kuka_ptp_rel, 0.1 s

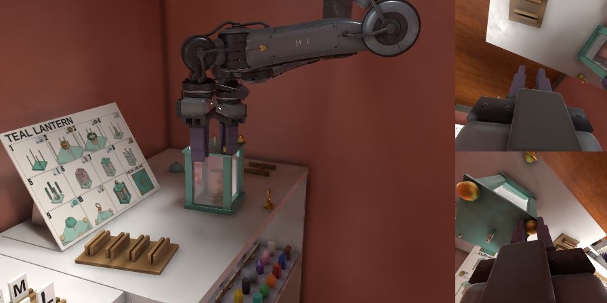R joints -5 -8 -59 83 70 -81 119, 238 58 189, 0 0 -100, -77 63 0, 24. L joints -38 -5 4 125 27 -87 -21, 202 290 244, 0 0 -100, 22 -98 0, 24. Torso joints 786. Base. Camera -208 1074 522, 39 -87 -30, -91 -40 0

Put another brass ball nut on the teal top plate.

R: PTP_REL {A1 -0.30, A2 -0.37, A3 0.63, A4 -0.03, A5 0.67, A6 0.38, A7 1.81}
R: GRIP(38.7)
